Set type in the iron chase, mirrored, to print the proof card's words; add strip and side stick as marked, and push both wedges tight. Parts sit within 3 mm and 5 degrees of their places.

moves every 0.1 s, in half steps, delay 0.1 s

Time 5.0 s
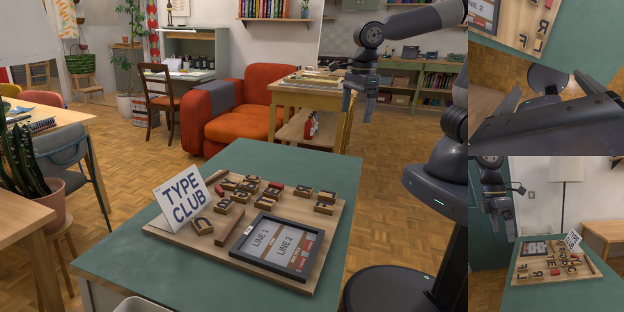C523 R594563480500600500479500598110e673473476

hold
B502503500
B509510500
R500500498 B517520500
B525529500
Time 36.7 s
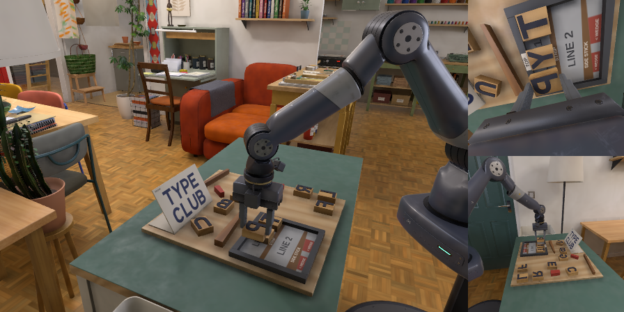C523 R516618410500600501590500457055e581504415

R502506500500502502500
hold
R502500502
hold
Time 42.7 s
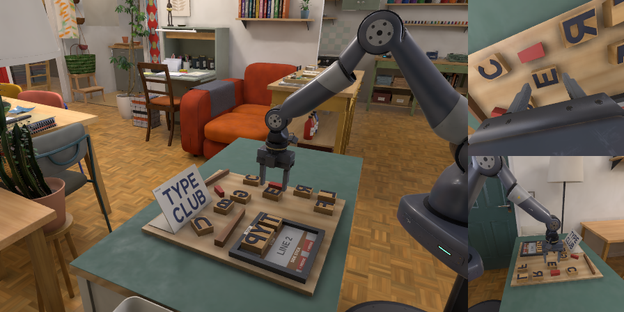C523 R535623474500600500586501450066e589502450

R500526500
R502514500
R502506500
hold
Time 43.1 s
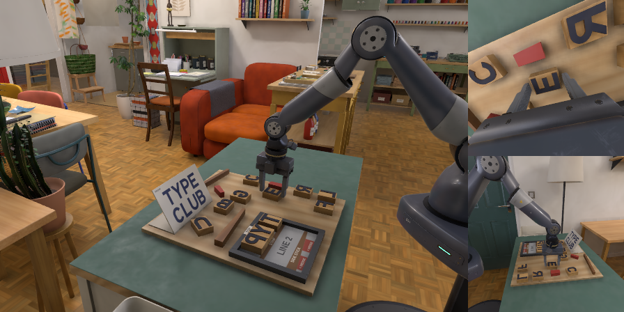C523 R535628475500600500586500450066e586505451

hold
R502498500500500500482
hold
hold
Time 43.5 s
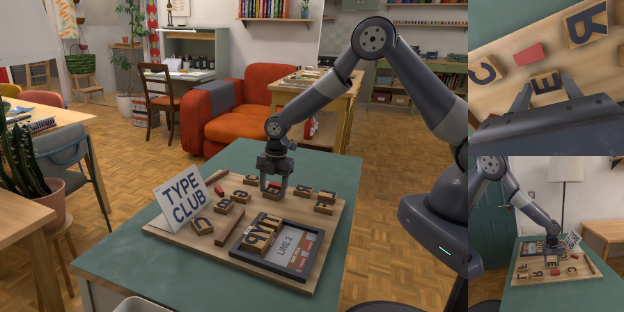C523 R535628475500600500586500450057e586505451

hold
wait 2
R500490500500500500490
R500480498
R500468496500496500500
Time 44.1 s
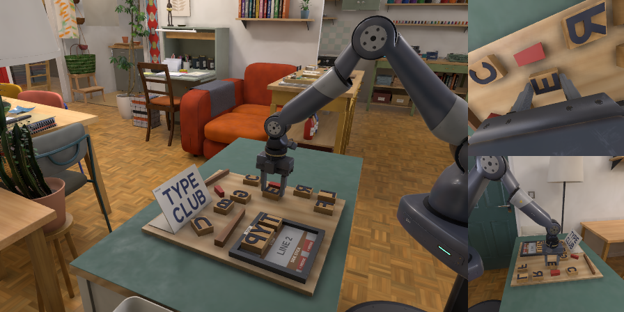C523 R535627475500600500586500450055e586505451

R500460490500488500500
R495458476500472500500
R490460462500456500500
R483470445500436500500
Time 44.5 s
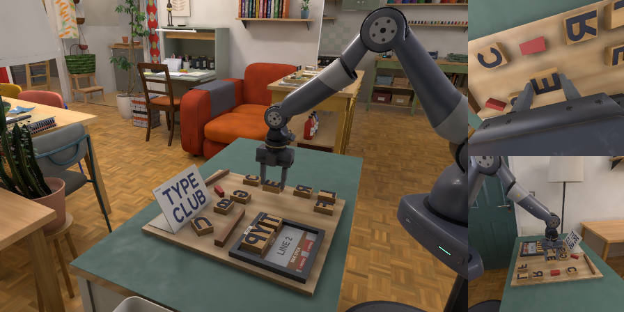C523 R534619471500600500593500463055e589500448

R481482435500420500500
R478488427500410500500
R476490425500406500500
R476490425500408500500
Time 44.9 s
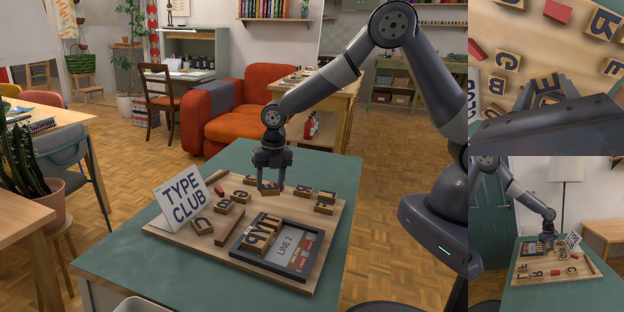C523 R530615456500600501597500524055e589498440

R478490425500408500500
R478492427500408500500
R476496425500408500500
R476500427500410500500
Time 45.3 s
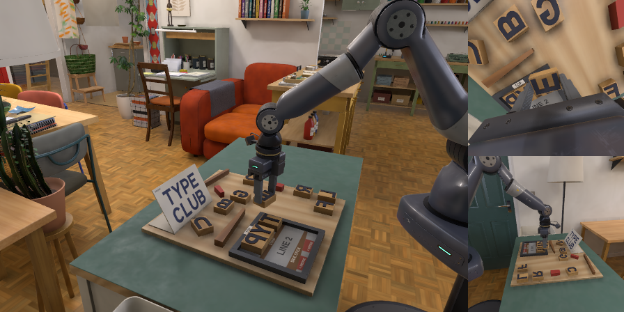C523 R524613440500600501558499581055e587497431

R478502427500408500500
R478504427498408498500
R478506427498408498500
R478508427500408500500
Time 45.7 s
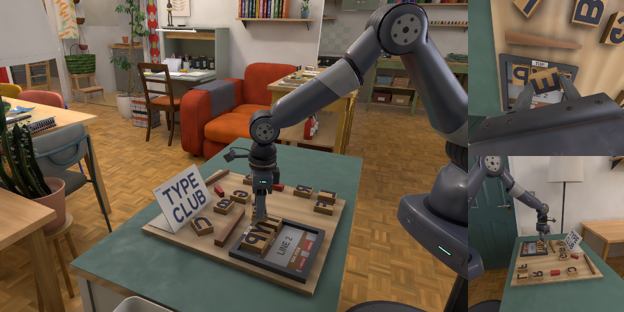C523 R519614424500600501492499600055e584500423

R478508425500408502500
R478508429500412500500
R479508435500418500500
R483508447498432500500
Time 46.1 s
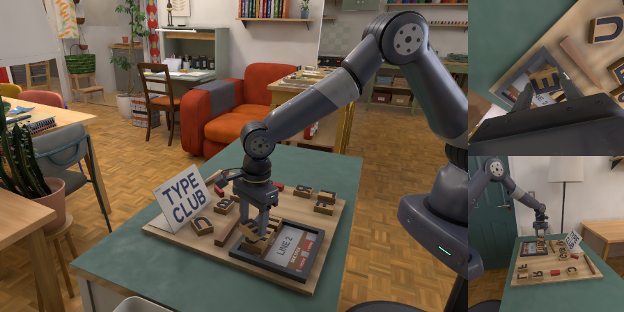C523 R514616407500600501431499572055e580504415

R490508462498450500500
R495508478500470500500
R497506488500486500500
R500504498
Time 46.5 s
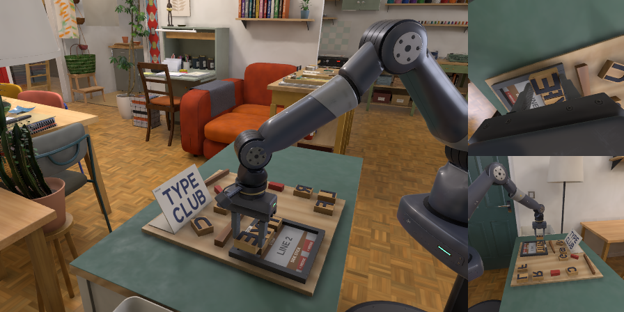C523 R512618400500600501411500546055e578507410

R502506502
hold
hold
hold
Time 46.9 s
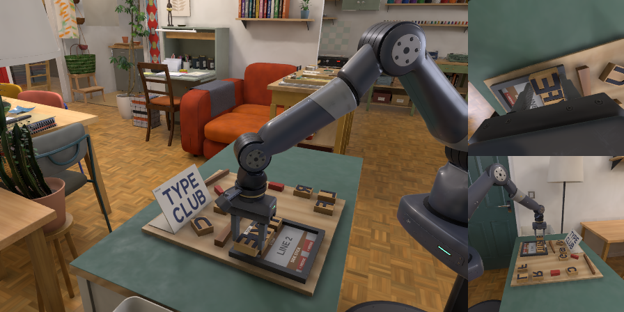C523 R511620400500600501411500546055e577508410

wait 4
R502500502
hold
R502498502
hold
hold
R502502502
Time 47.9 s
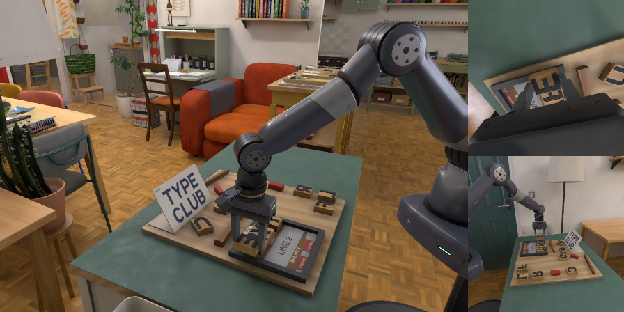C523 R511620400500600501411500546055e577508410

R502508504
R504512508
R507512512
R509508516
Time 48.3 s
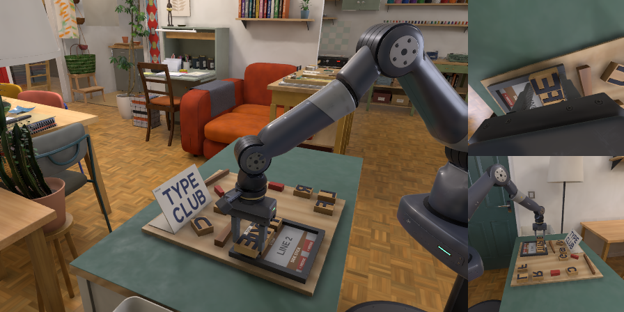C523 R512622401500600501411500546055e577509410

R511504519
R511502519
R509502516
R506506510
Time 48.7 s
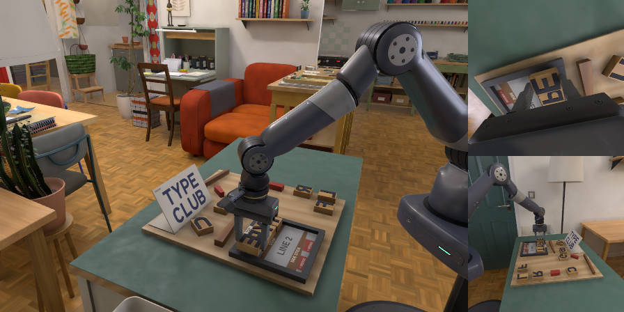C523 R514623405500600500411500546055e577508412

R504508506
R502512502
R502514502
R502512502
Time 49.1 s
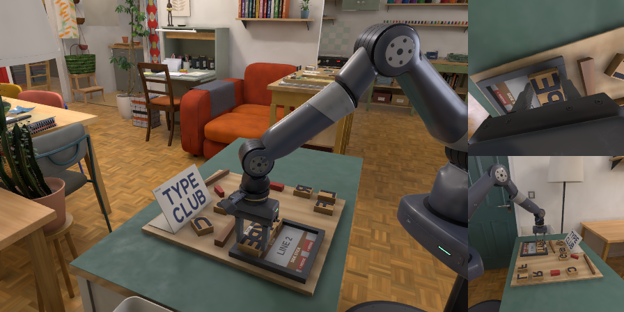C523 R514626405500600500411500546055e576509413

R502506502
hold
hold
R502500502500500500510
R502500502500500500507
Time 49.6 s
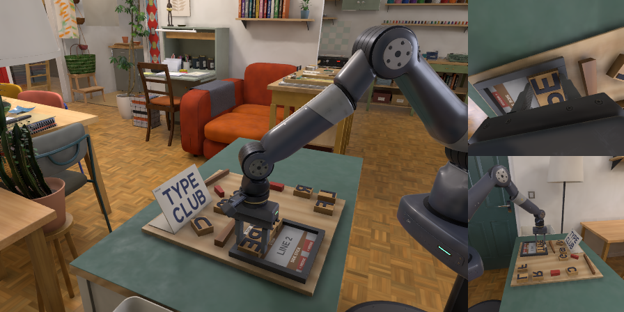C523 R514627405500600500411500546055e576510413

hold
R502498500
hold
R502492500
R502486500
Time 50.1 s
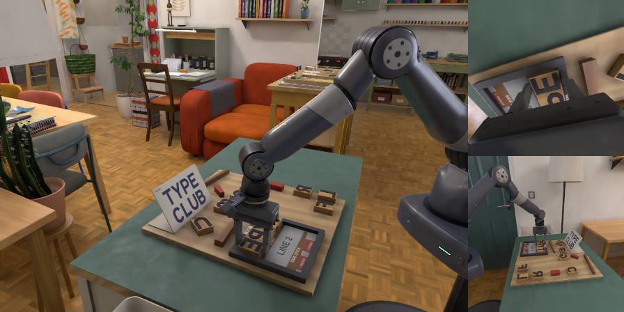C523 R514627406500600500411500546062e576510413

R502474504
R502464510
R503462530
R505464554500498500504
